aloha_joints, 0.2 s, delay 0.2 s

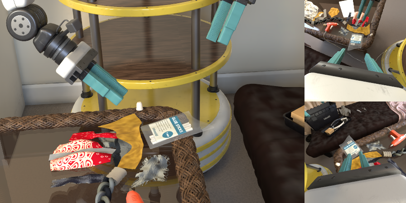R joints 26 83 7 88 73 37 7, 604 -79 111, 24 74 -63, 96 -26 6, 28. L joints 67 79 50 123 59 -26 -15, 529 160 208, 35 -43 -83, -94 -17 -30, 74. Camera 1622 -21 681, -86 2 -50, 4 100 -4
[1.171, 1.386, 0.879, 2.142, 1.030, -0.456, -0.270, 0.67, 0.448, 1.449, 0.117, 1.529, 1.271, 0.654, 0.128, 0.25]

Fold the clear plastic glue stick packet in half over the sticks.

[1.016, 1.692, 0.902, 2.139, 0.554, -0.935, -0.023, 0.48, 0.184, 1.549, -0.055, 1.226, 1.060, 0.758, 0.493, 0.00]
